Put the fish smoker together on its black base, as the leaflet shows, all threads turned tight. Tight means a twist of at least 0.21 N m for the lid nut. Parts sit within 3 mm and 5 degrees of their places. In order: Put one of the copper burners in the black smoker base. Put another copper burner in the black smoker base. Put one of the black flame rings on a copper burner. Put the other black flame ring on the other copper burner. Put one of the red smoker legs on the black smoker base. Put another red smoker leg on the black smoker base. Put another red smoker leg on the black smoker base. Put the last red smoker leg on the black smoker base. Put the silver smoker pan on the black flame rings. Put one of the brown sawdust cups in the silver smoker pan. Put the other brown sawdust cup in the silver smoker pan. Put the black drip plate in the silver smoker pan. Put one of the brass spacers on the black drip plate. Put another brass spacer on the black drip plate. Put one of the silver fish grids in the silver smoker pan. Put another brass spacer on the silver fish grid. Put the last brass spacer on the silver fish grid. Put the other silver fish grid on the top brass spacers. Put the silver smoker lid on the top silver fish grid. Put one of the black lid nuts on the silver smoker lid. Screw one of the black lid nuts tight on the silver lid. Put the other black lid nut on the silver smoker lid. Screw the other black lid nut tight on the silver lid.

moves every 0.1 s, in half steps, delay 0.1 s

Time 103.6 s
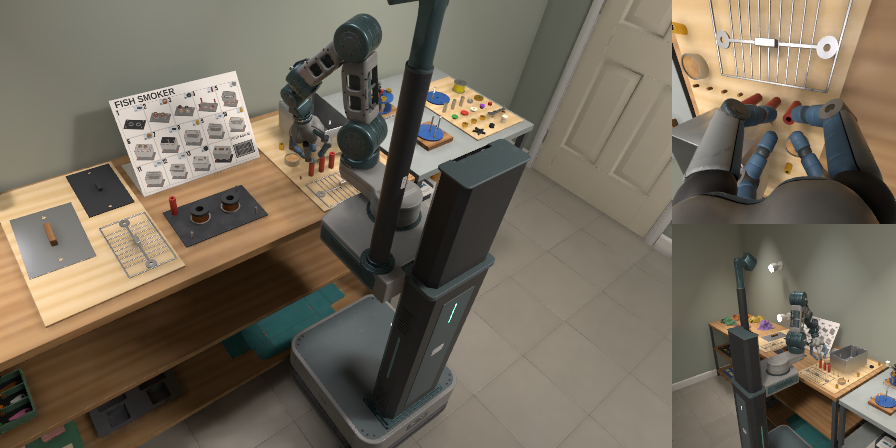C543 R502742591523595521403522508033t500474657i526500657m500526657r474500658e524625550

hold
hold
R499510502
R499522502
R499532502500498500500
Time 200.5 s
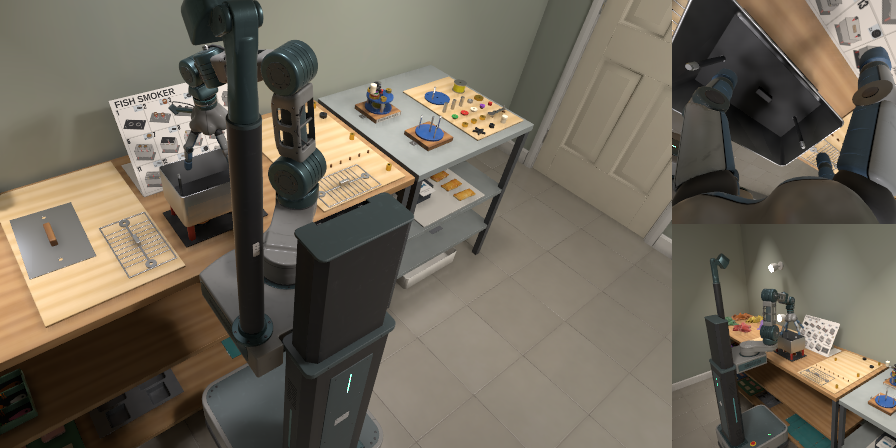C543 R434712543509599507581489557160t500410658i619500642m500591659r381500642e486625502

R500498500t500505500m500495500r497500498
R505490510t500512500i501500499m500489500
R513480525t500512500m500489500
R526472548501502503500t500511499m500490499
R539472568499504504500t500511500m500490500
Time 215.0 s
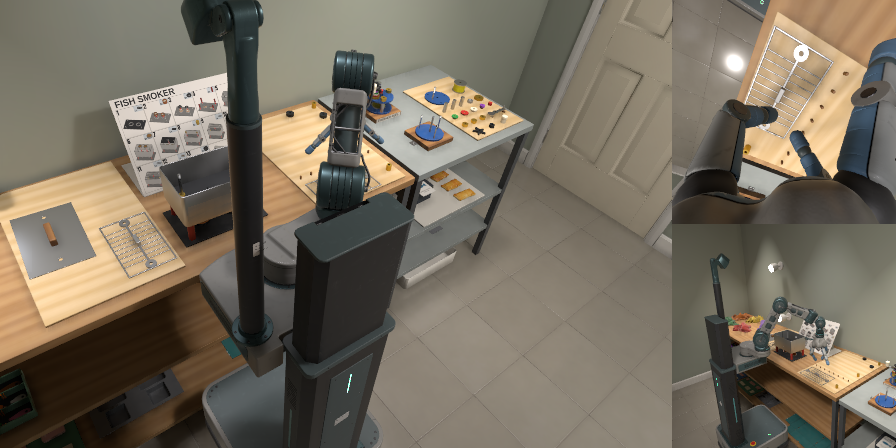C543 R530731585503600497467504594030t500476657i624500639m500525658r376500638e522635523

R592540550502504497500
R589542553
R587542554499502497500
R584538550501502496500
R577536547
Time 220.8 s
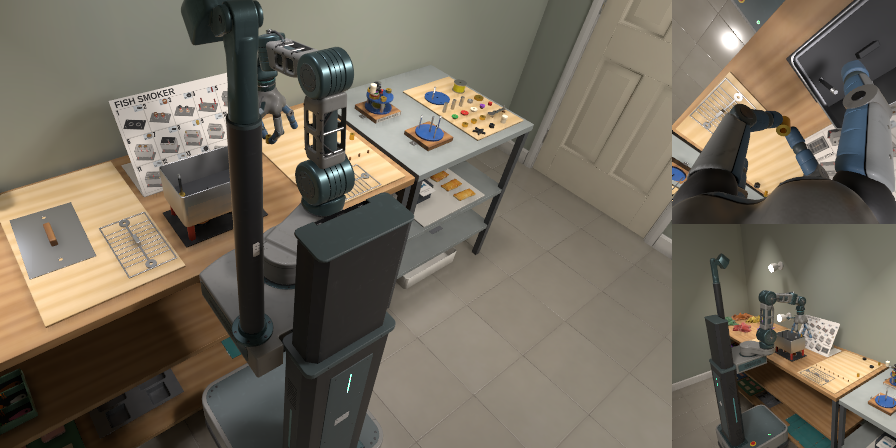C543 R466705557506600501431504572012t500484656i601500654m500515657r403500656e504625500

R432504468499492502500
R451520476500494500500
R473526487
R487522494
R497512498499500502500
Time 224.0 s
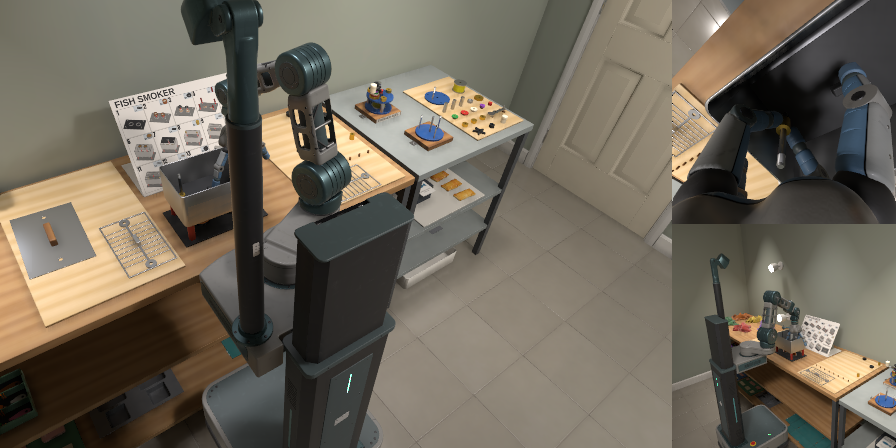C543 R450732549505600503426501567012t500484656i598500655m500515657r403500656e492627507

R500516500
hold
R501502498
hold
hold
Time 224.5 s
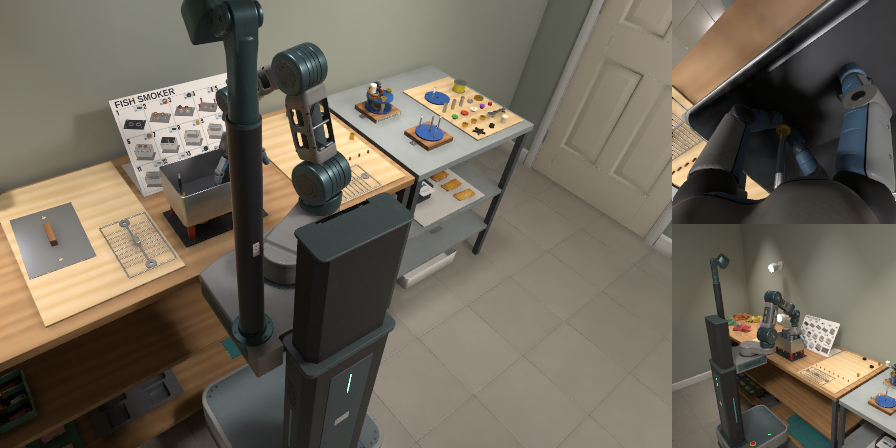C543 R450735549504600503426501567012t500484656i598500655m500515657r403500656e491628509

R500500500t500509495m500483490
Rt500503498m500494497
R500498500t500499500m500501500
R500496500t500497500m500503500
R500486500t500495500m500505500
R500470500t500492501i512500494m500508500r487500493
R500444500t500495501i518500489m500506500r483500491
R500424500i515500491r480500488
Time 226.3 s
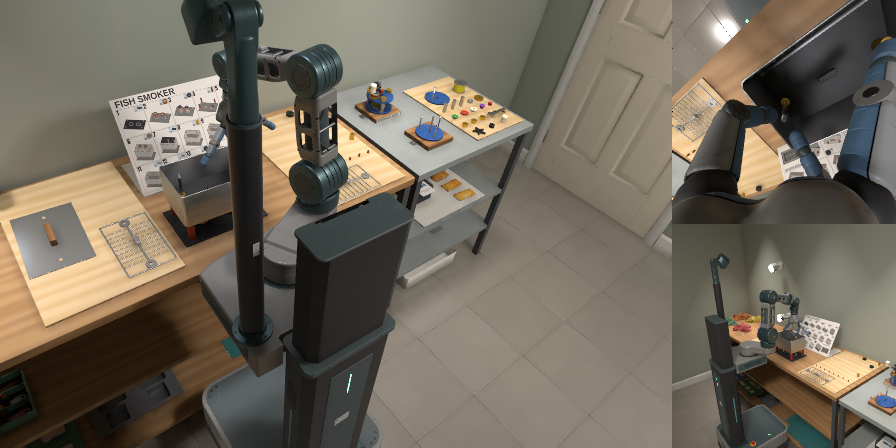C543 R450711548504600503426501567030t500476657i624500638m500525657r376500638e499625501

Rt500468507i486500511m500532507r513500511
Rt500450504i476500516m500554503r523500516
Rt500449497i475500515m500556496r526500515
Rt500464493i482500509m500540493
Rt500481494
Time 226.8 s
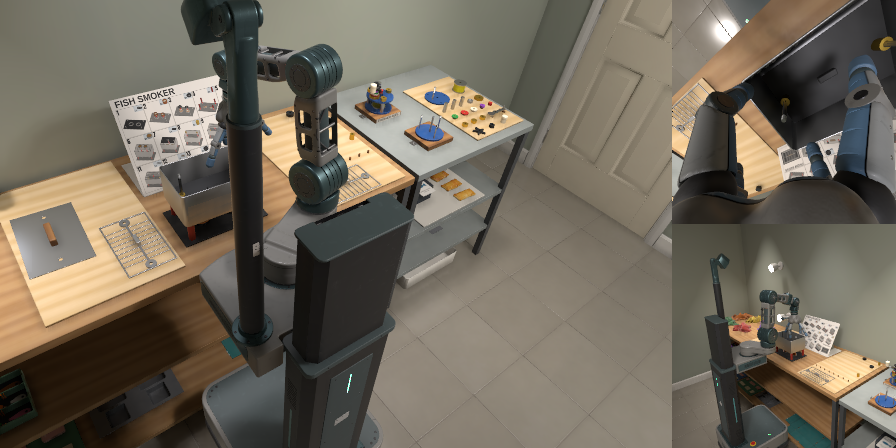C543 R450711548504600503426501567128t500426663i603500653m500573663r396500653e499625501

Rt500492498i496500502
hold
R498498499t500506500i493500501m500495500r507500501
R490488493t500512500i487500500m500488500r513500501
R477476488t500511500m500488500r512500500
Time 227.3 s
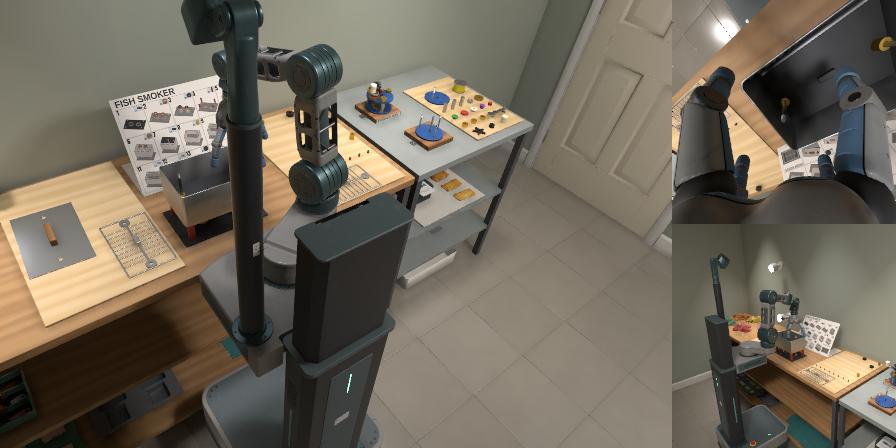C543 R449710548504600503426501567160t500411658i590500658m500590658r410500658e499625501

R456470476500502500500t500511499i490500499m500489499r511500499
R435470465499504502500t500511500i489500500m500489500r510500500
R415484459499506502500t500511500i488500500m500489500r511500500
R402498460499506502500t500512500i488500500m500488500r512500500
R398508462499506502500t500511500i489500500m500489500r511500500
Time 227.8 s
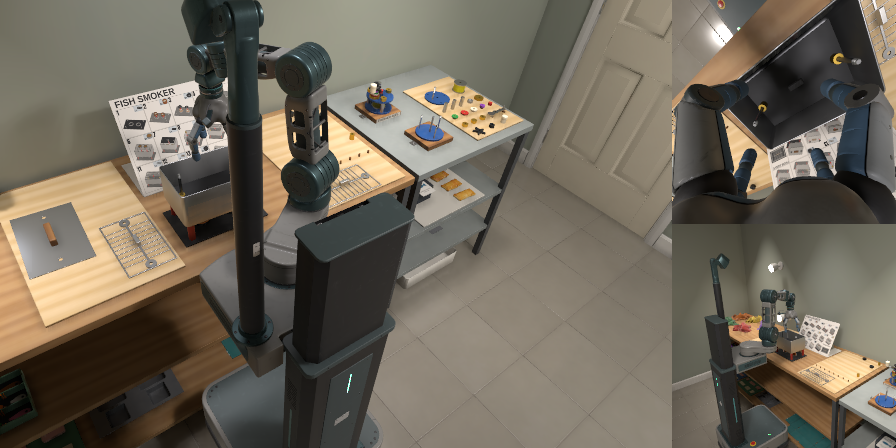C543 R433704540504600503428501570122t500430658i572500658m500571658r428500658e493625502

R398510462499506502500t500511500i489500500m500489500r511500500
R399510461498508503500t500512500i488500500m500488500r512500500
R400512459498506503500t500512500i488500500m500488500r512500500e430518512
R403514454498506503500t500512500i488500500m500488500r512500500
R411518447499506504500t500512500i488500500m500488500r512500500
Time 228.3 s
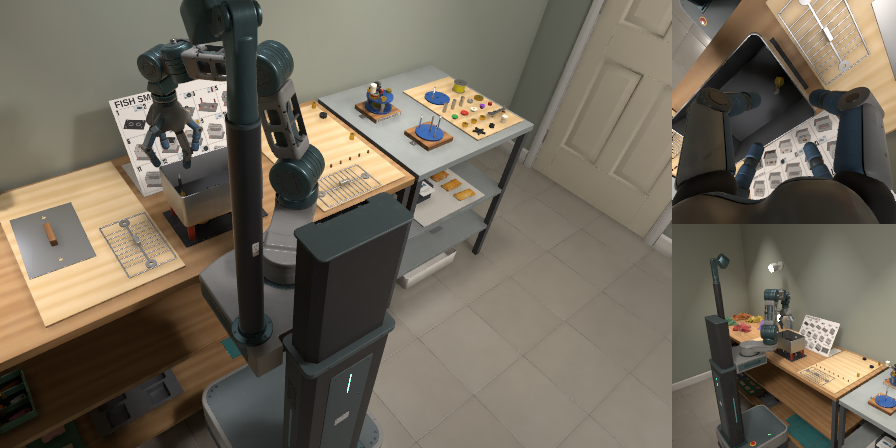C543 R406707530503600501433501574086t500449658i555500658m500554658r445500658e473627505

R414522437501506503500t500513500i488500500m500488500r512500500
R424528429499506502500t500513500i487500500m500487500r513500500
R440532428498506503500t500506500i487500500m500487500r513500500
R453540429498504503500t500506500i489500500m500494500r511500500
R469560434499504502500i494500500m500494500r506500500
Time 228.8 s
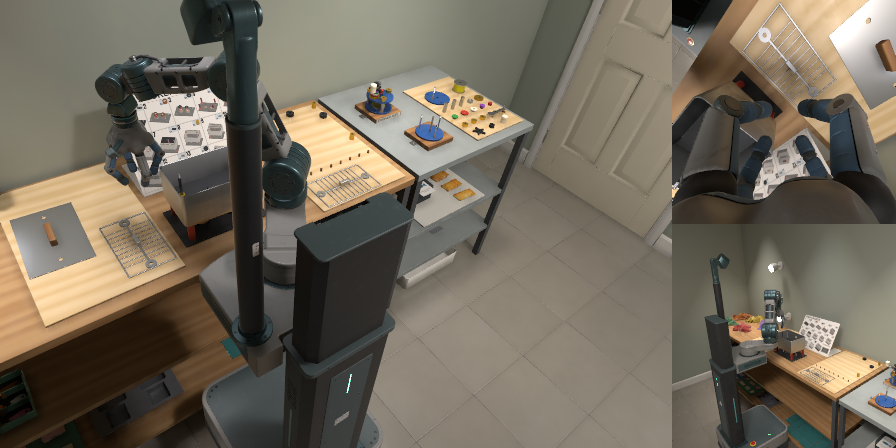C543 R386714512501600500437500578051t500465658i536500658m500535658r464500658e456631503

R477578444t500504499i497500499m500496499r504500499
R486590455499502502500t500507498i491500497m500489497r509500497
R492592464t500500499i499500500m500499500r501500500
R497590479t500498501
R500586493t500497501m500503501e469532499
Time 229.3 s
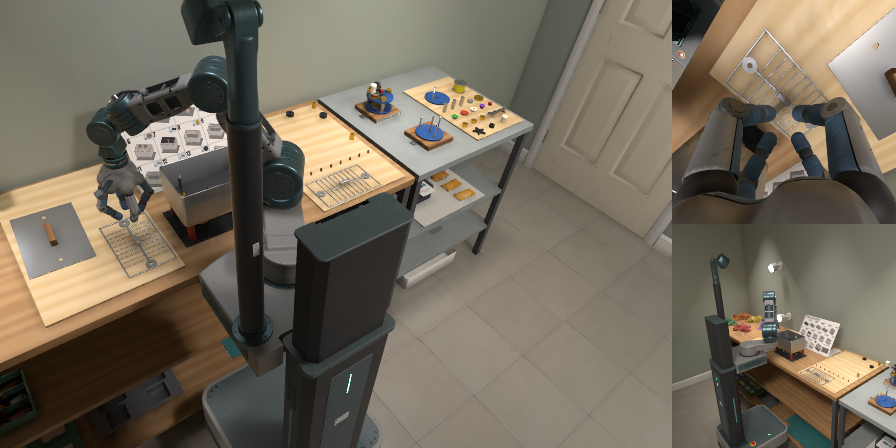C543 R381736499501600500439501579038t500471657i529500657m500528657r471500657e445636499

R502574501
R501560503
R501540503
R500524500
R502510501
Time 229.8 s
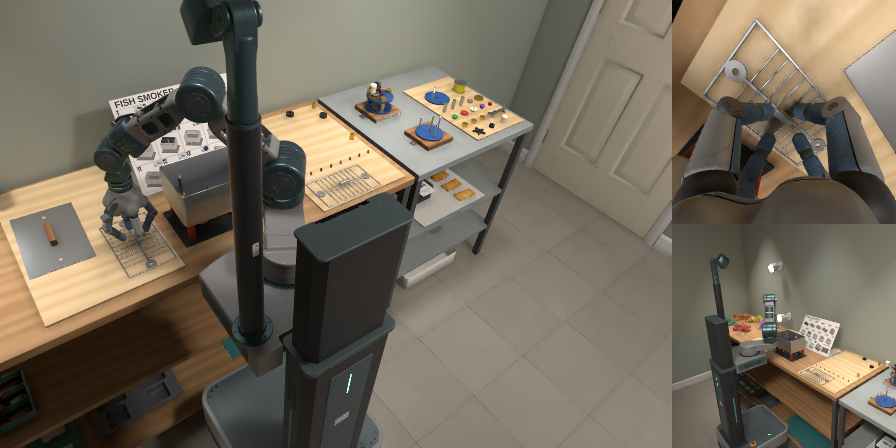C543 R381752499501600500439501579042t500469657i531500658m500530657r469500658e438643499

hold
hold
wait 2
R501512498
R503522499
R503524499501500503500
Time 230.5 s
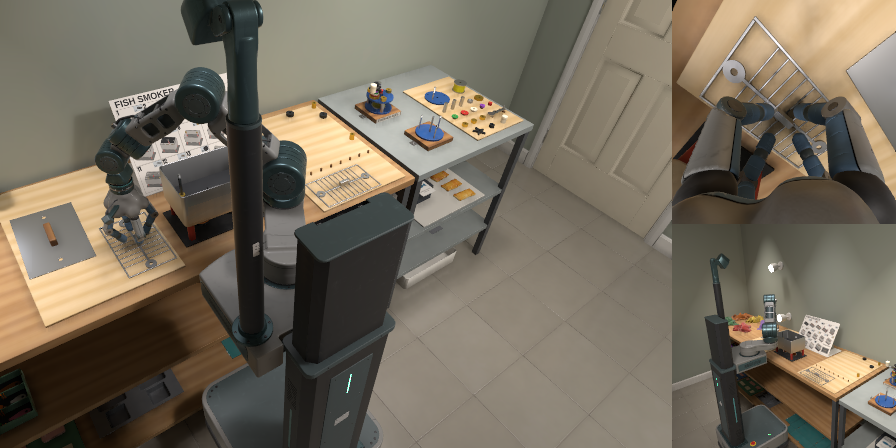C543 R381754499500600500439500579042t500469657i531500658m500530657r469500658e437643499

R500518500
hold
hold
hold
hold
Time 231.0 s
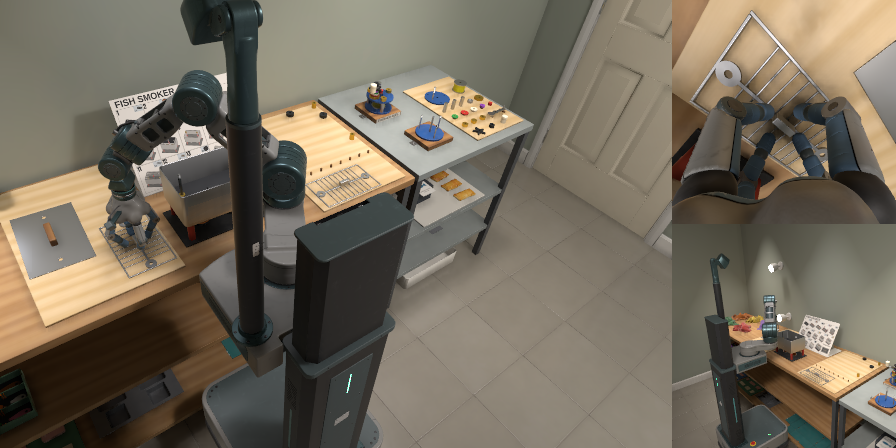C543 R382758499499600500439499579042t500469657i531500658m500530657r469500658e436645499

hold
R500502500t500505500i495500500m500495500r505500500
hold
Rt500505500i495500500m500495500r505500500
Rt500505500i495500500m500499500r505500500
Rt500501500i495500500m500501500r505500500
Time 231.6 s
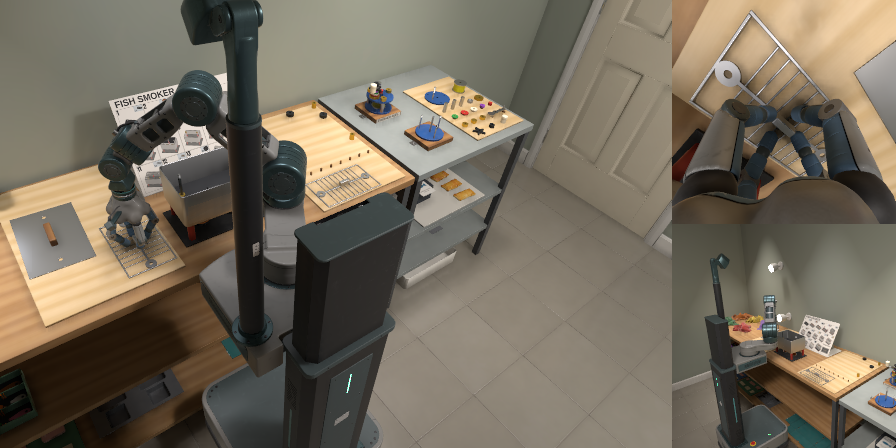C543 R382758499499600500439499579034t500474658i526500658m500527658r474500658e436645499

Ri495500500r505500500
Rt500499500i495500500r505500500
Ri495500500r505500500
Ri495500500r505500500
Ri495500500r505500500
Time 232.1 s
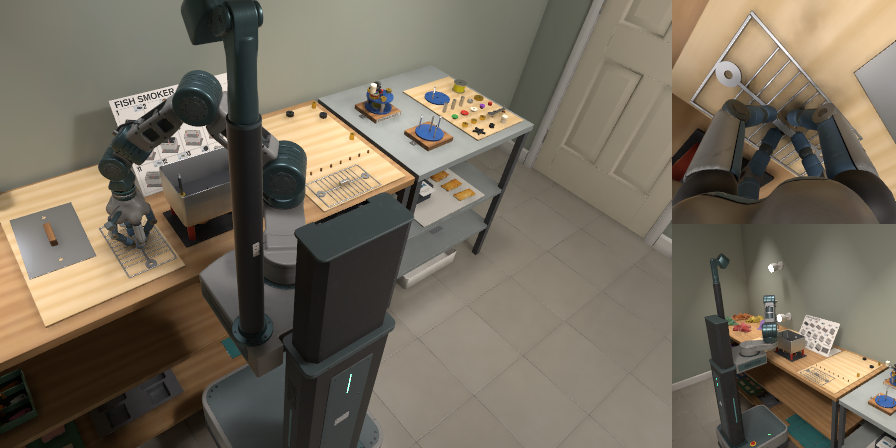C543 R382758499499600500439499579035t500474658i518500658m500528658r482500658e436645499

Ri495500500r506500500
Ri494500500r506500500
Ri494500500r501500500
Rt500505498i494500496m500493497r507500496
R500502500t500512495i485500490m500483493r517500490
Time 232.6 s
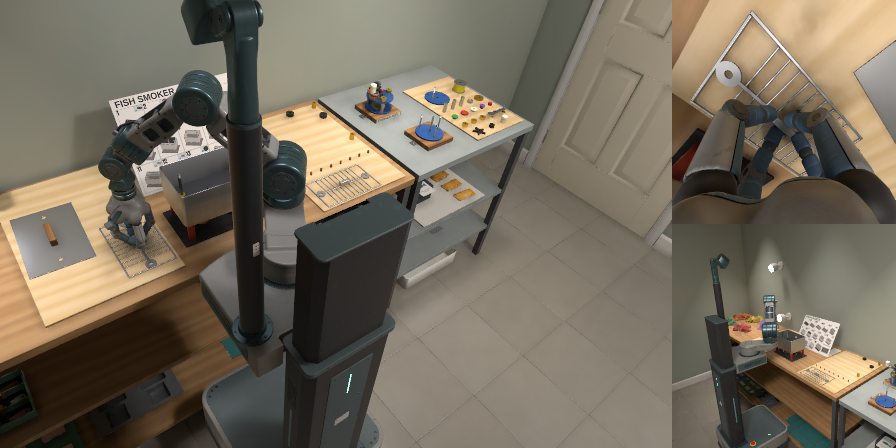C543 R382758499499600500439499579035t500474658i513500659m500528658r485500659e436645499

Rt500514494i481500488m500480491r521500488
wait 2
R500496500
R500494500
R500492500
R500488500
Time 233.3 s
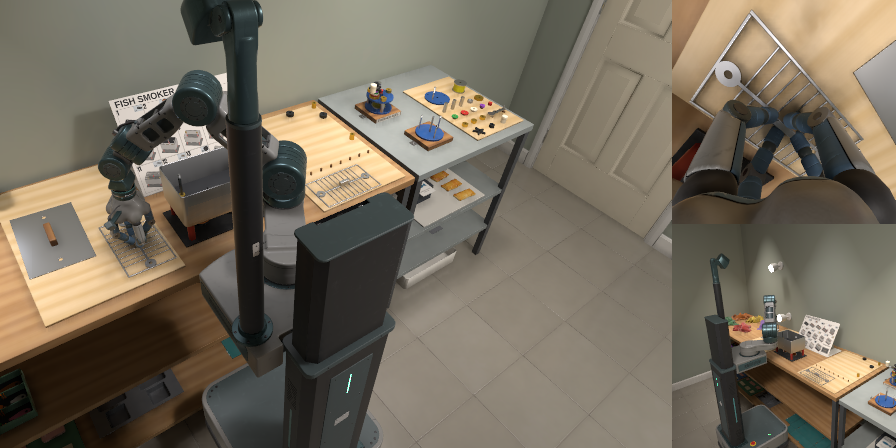C543 R382758499499600500439499579030t500476657i512500657m500526657r487500658e436645499

R500480500
R502472501
R500474500t500514494i480500488m500479490r522500487
R500484500t500515492i477500485m500476488r524500484
R500492500t500517491i475500483m500474486r527500482
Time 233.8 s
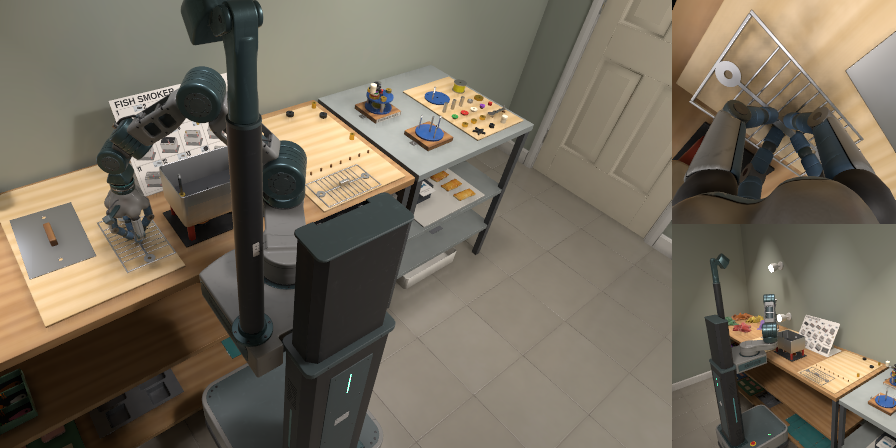C543 R382753499499600500439499579030t500476657i512500657m500526657r487500658e438642499

Ri475500484
Rr526500483
hold
R500498500
R500490500
R499478502
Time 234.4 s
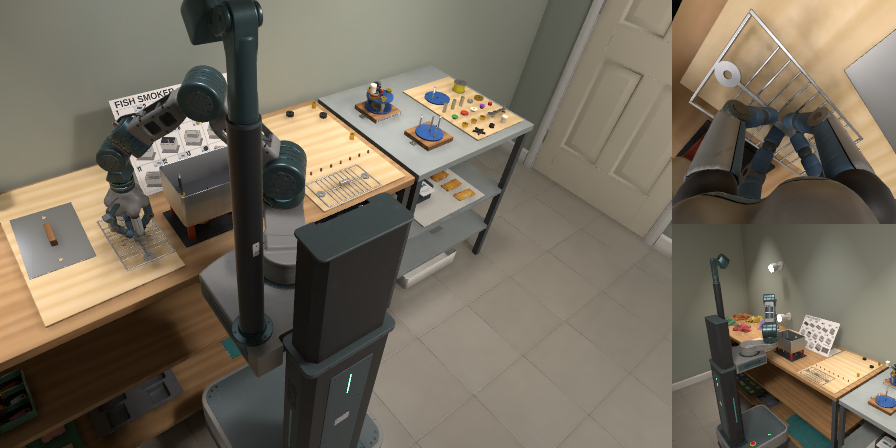C543 R382752499499600500439499579030t500477656i512500657m500526657r487500657e439642499

R499458502
R498438503
R498420503
R499410504
R499408504
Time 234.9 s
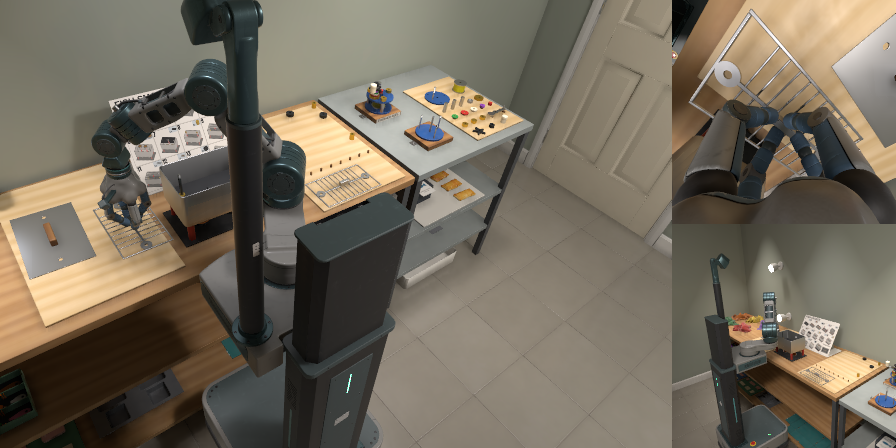C543 R381739500499600500439499579030t500477656i512500657m500526657r487500657e444637499

R497408508501502498500
R491416525499512497500
R486428543499522497500
R484444561501530498500
R486456570500536500500e492510523
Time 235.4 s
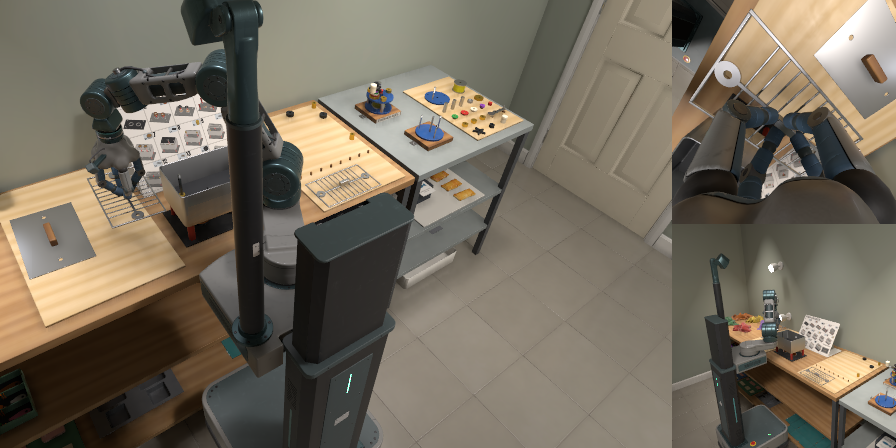C543 R380716505500600500446500584030t500477656i512500657m500526657r487500657e449632500

R488464573500538500500
R490468577501540498500t500516492i476500485m501473486
R494470575501538498500
R500470574500538500500
R510474576502538501500
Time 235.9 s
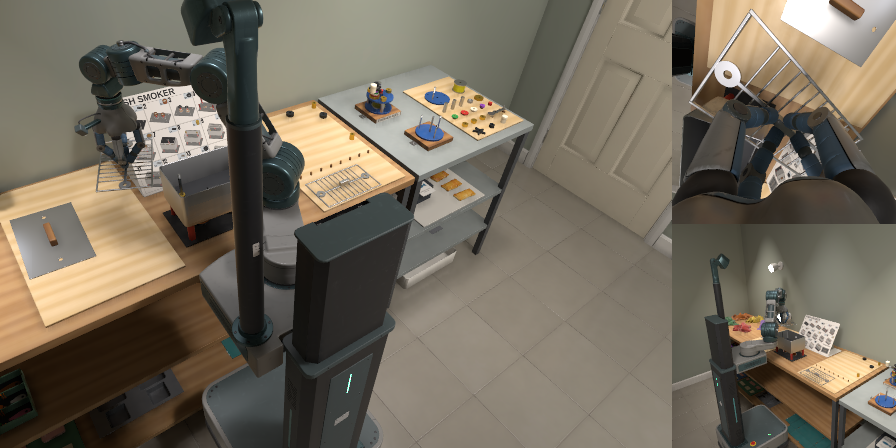C543 R377706524501600500477500597030t500477656i512500657m500525657r487500657e446634507

R520480572503538499500
R536490562501538498500
R550498552500538500500m501473486
R564502537502538501500m501473486
R571504522503538499500m501473486
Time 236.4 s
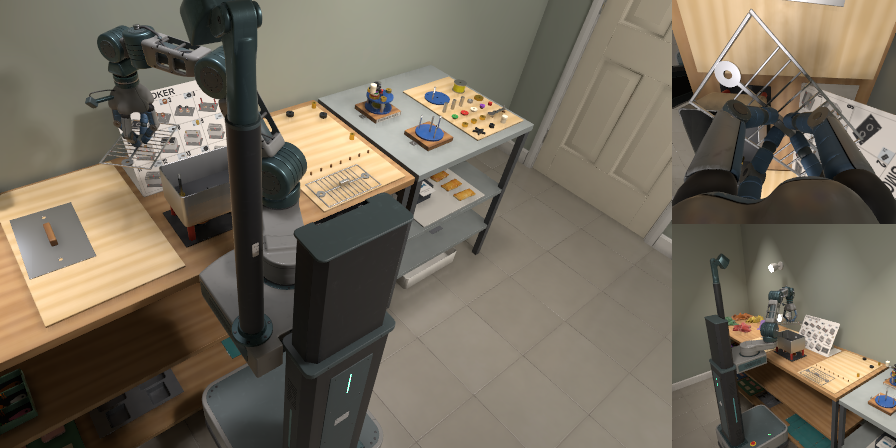C543 R384702542501600500513500599030t500477656i512500657m500525657r487500657e449634512

R575506506501538498500i477501485m501473485
R576506497501540498500m501473485
R576506490501538498500m501473485
R575506484501538498500m501473485
R572506480500538500500m501473485
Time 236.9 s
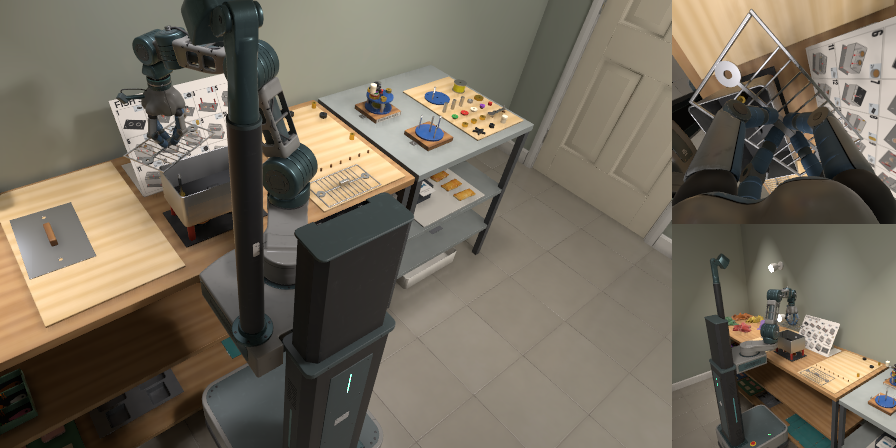C543 R404704544502600501547498588030t500477656i512500657m500525657r487500657e466629510

R572506477500538500500m502473485
R570508476499536497500m502473485
R565508478499534497500m502473485
R554510480500530500500m502473485
R542510482500522500500m502473485
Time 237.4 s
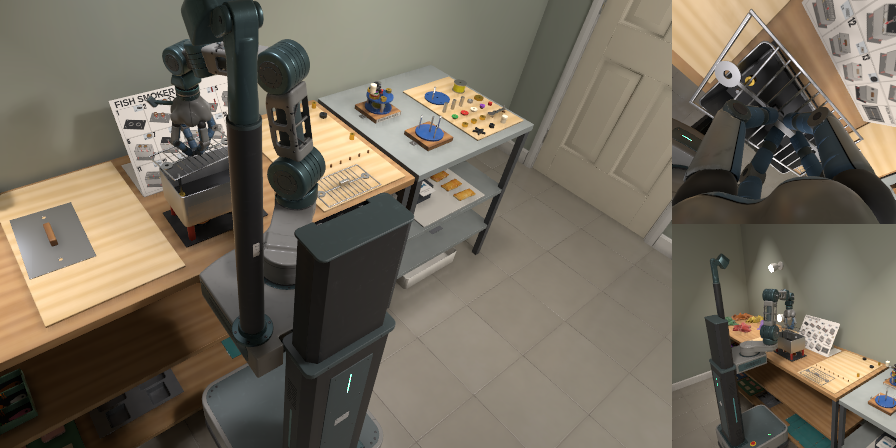C543 R423706538502600501574498567030t500477656i512500657m500525657r487500657e483625504

R530510486498512499500m502473485
R520508491i477501486m502473485
R511504498500502500500i477501486m502473485
Ri477501486m502473485
R500498500i477501486m502473485r526501483
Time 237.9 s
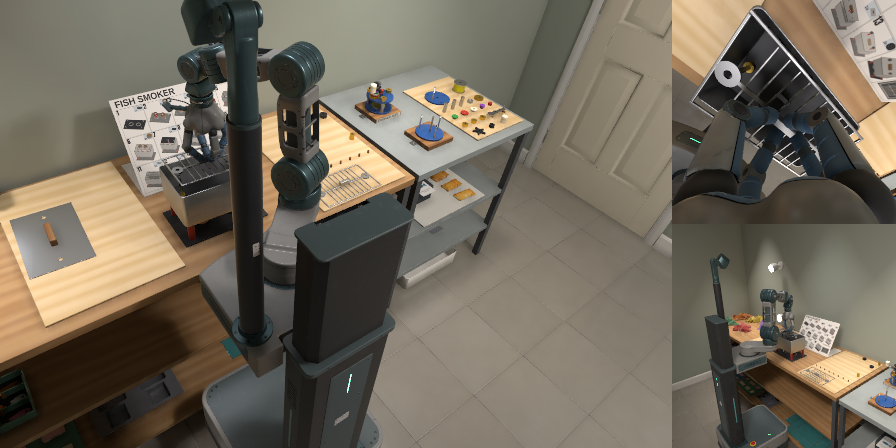C543 R430708535502600501581498559030t500477656i512500657m500525657r487500657e490625501

Ri477501486m502473485r526501483
Ri477501486m502473485r526501483
Ri477501486m502473485r526501483
Ri477501486m502473485r526501483
Ri477501486m502473485r526501483
R500500500i477501486m502473485r526501483
R500506500m502473485r526501483
R501512498499500502500m502473485r526501483e505502508
R501514498i478501486m502473485r526501483
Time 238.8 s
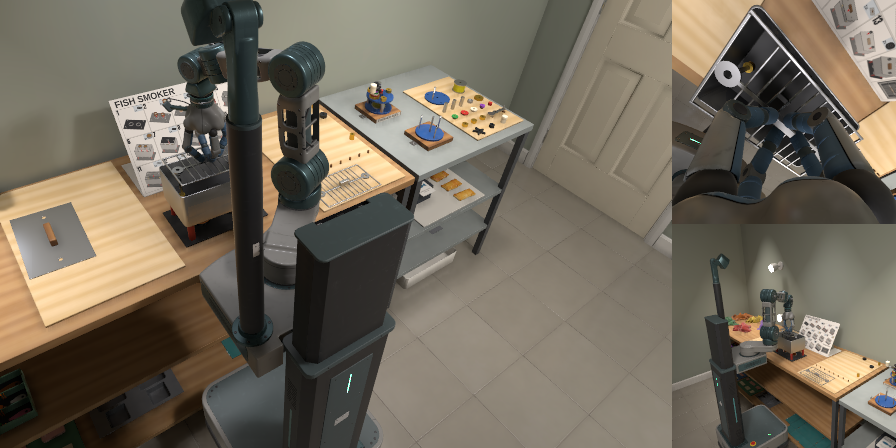C543 R430709535502600501581498558030t500477656i512500657m500525657r487500657e489625501

R502512501i478501486m502473485r526501483
R497510501i478501486m502473485r526501483
R500510500i478501486m502473485r526501483
R503510499i478501486m502472484
R500510500i478501486m502473484
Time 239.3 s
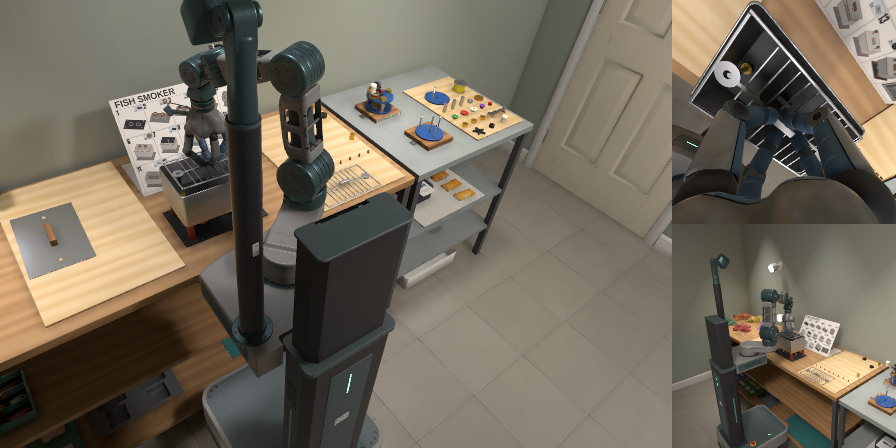C543 R430712535502600500581499558030t500477656i512500657m500525657r487500657e490625502

R498510499i478501486m502473484
R500510500i478501486m503473485
R500510500i478501486m503473485
R500510500i478501486m503473485
Ri478501486m503473485
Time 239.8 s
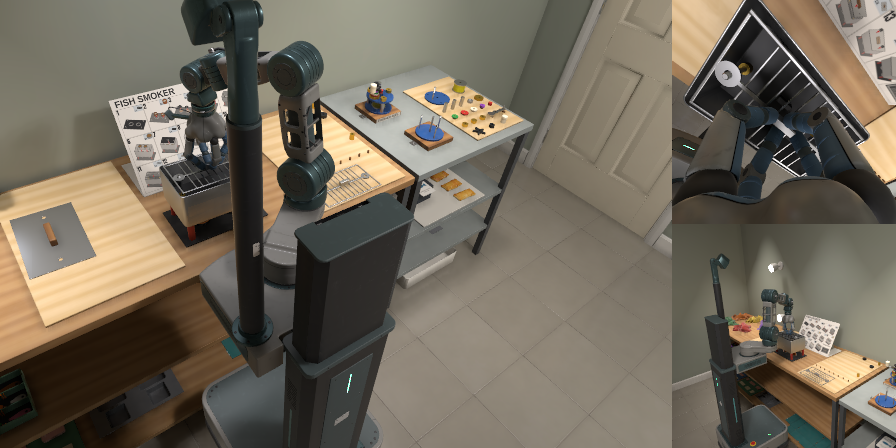C543 R430715535502600500581499558030t500477656i512500657m500525656r487500657e489625503

Rm503473485
Rm503473485
Ri478501487m503473485r526501483
R500502500i478501487m503473485r526501483
R500512500i478501487m503473485r526501483
R500526500i478501487m503473485r526501483
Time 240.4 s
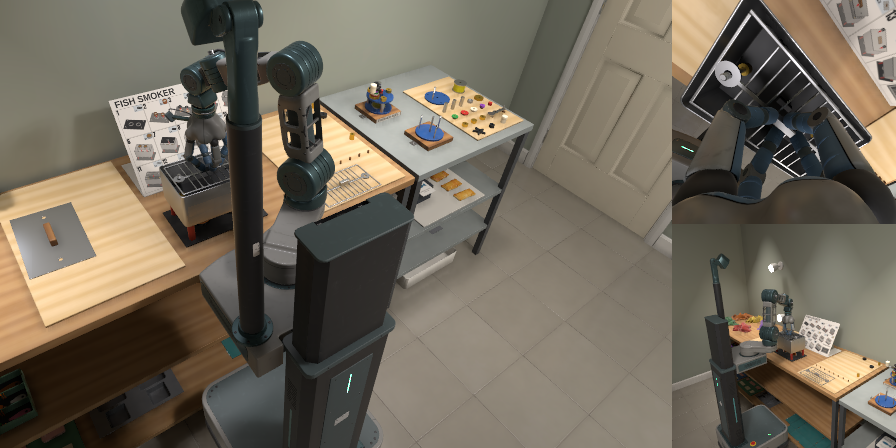C543 R430716535501600500581499558030t500477656i512500657m500525656r487500657e488625503

R500540500i478501487m503473485r526501483
R501546498i478501487m503473485r526501483
R501544498i478501487m503473485r526501483
R500536500i478501487m503473485r526501483
R500524500m503472485r526501483
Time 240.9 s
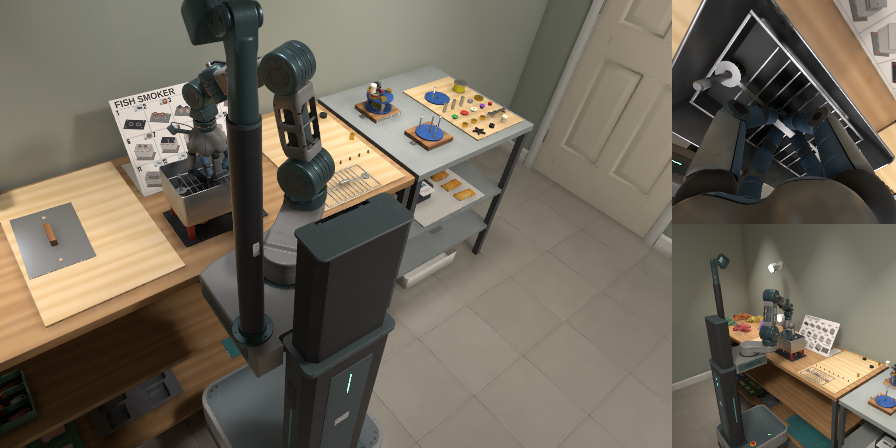C543 R430727535502600500581499558030t500477656i512500657m500525656r487500657e485626505

R500512500m503472485r526501483
R500504500m503472484
Rm503472484
Ri478501487m503472485r526501483
Ri478501487m503472485r526501483
Rt500513494i483501490m503479489r520500487
Rt500504498i494500497m501493497r507500496
Rt500499500i501500500m500501500r499500500
Rt500497500i503500500m500503500r497500500
R500498500t500495500i505500500m500505500r495500500
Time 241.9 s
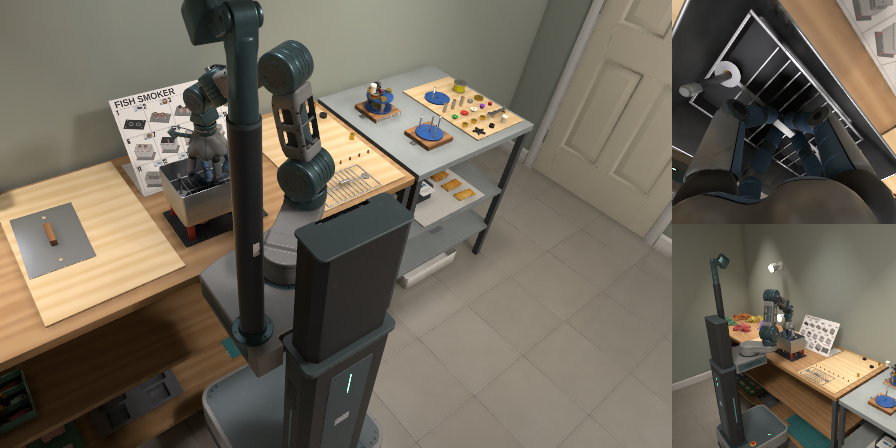C543 R430729535501600500581499558033t500475657i514500658m500527657r485500658e483626506

R500486500t500493500i517500499m500507500r484500499
R502470501t500495501i515500500m500505501r486500500
R503450507t500501501i510500500m500499501r491500500
R505434515i503500500m500496500
R514436538500496500500t500502500m500496500
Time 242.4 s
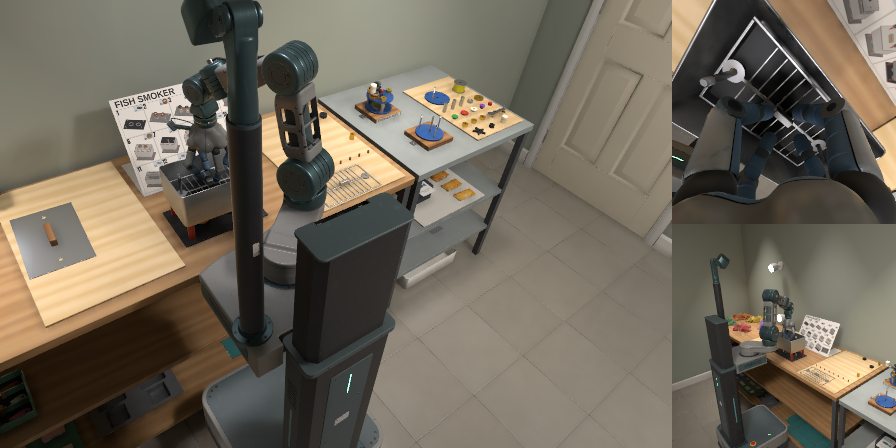C543 R431722536501600500581499559043t500470658i529500657m500532658r471500657e486626504

R525446561500490500500
R534458579500486500500
R539466587500484500500
R539474590500484500500
R537480593500484500500
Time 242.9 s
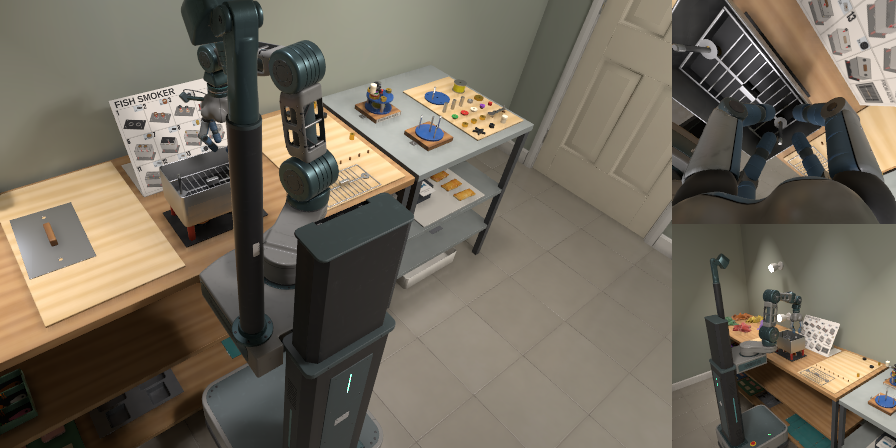C543 R438709554500600500574500567039t500471657i529500657m500529657r471500657e489626506

R531486592500486500500
R523488586500488500500
R514490571500490500500
R505492555503490499500
R499494538
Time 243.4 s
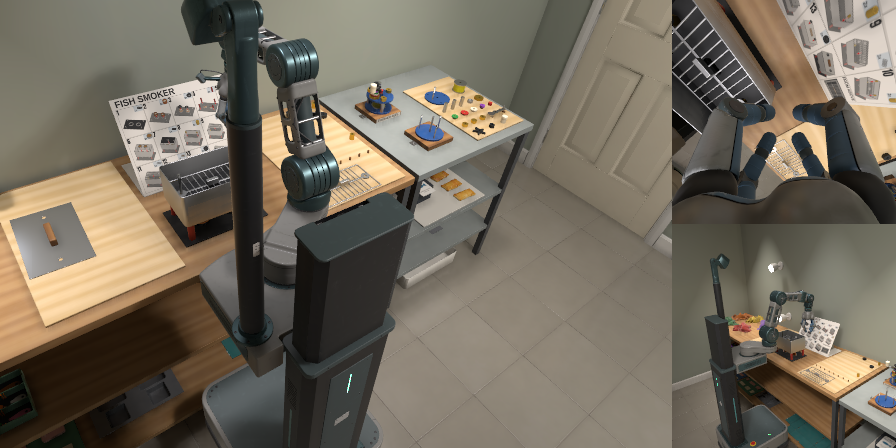C543 R445705576500600499566501575039t500471657i529500657m500529657r471500657e486629517

R498496522
R499498509500500500500
hold
R500500500
hold
Ri501500501
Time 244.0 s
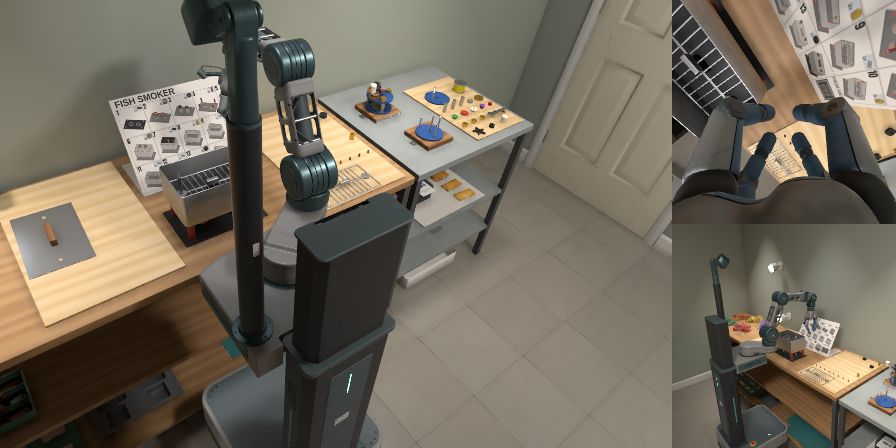C543 R445705580500600500564500577039t500471657i529500657m500529657r471500657e484630521

Rt500491503i514500504m500509503r487500504
Rt500470506i547500505m500530506r456500505
Rt500453503i574500492m500551503r428500495
Rt500452498i574500480m500552498r424500479
Rt500468495i551500477m500537494r446500476
Rt500482495m500519495
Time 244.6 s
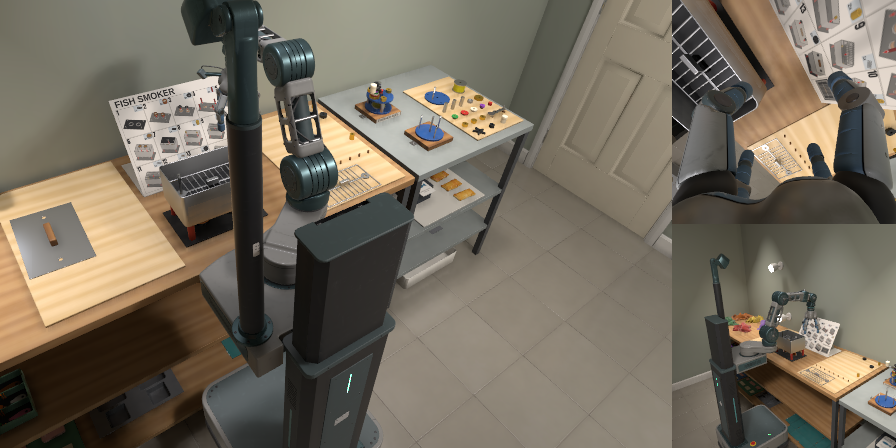C543 R445705580500600500564500577131t500424662i597500656m500574663r405500657e484630521

Ri511500491r488500490
Ri505500495
hold
Ri502500499 B495500495
Ri500500501 B487500488
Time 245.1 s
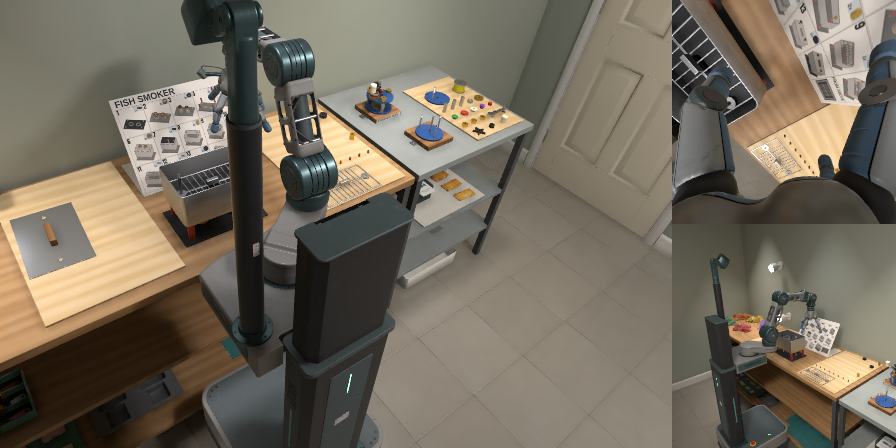C543 R445705580500600500564500577160t500407657i623500638m500593658r376500638e484630521

Ri501500500 B478500478
B469501469
R503498499 B461501460
R504498500 B454502454
B447503449
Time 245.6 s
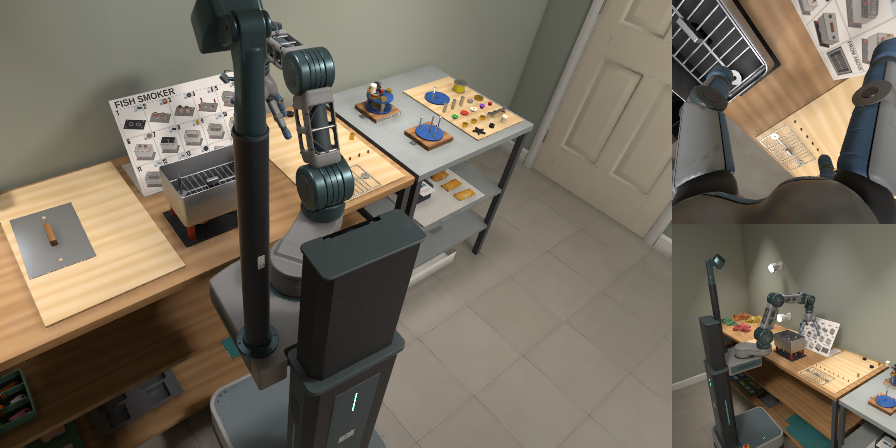C543 R465705573501600500571500570160t500407657i624500638m500593658r376500638e498630511

B442503444
B438503441
B434504437
R501500498 B432504434
B431504434
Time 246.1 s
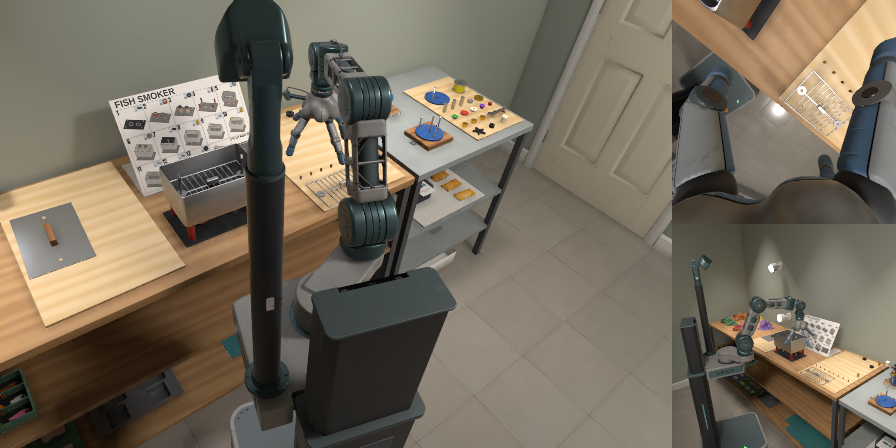C543 R510705550500600499585500553160t500407657i625500638m500593658r376500638e529630481

B432504435
B433504436
B436504440
B441504444
B446503449
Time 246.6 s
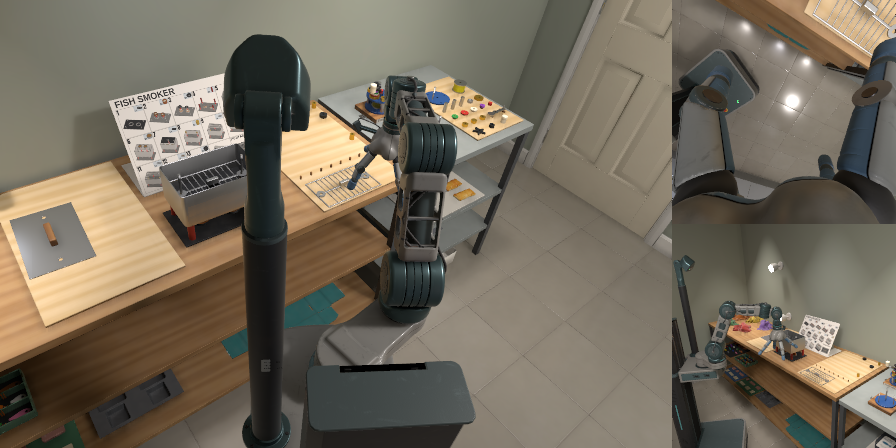C543 R554705511500600500595500530160t500407657i625500638m500593658r376500638e555630440

B452503456
B459502462
R498500502 B467502469
B476501478
B485501487
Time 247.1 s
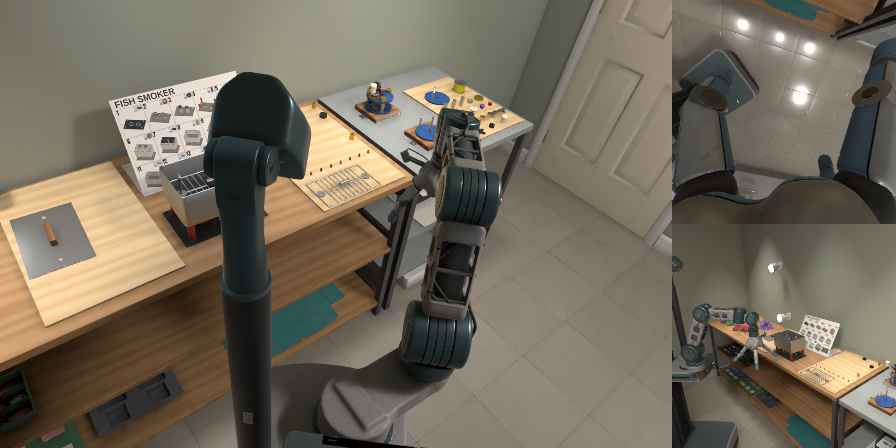C543 R577704479500600500599500514160t500407657i625500638m500593658r376500638e566630409

R496502503 B494501494
B502501494
B511501488
R500500502 B520500479
R503500504 B529500469
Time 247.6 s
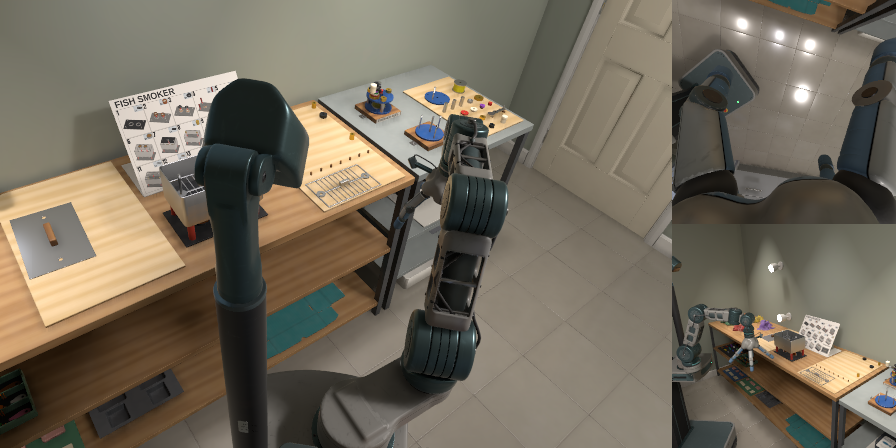C543 R580704476500600500599500511160t500407657i625500638m500593658r376500638e568630406

B536499461
R502502502 B543499456
R502502500 B549498451
B555497446
R502500499 B560496441
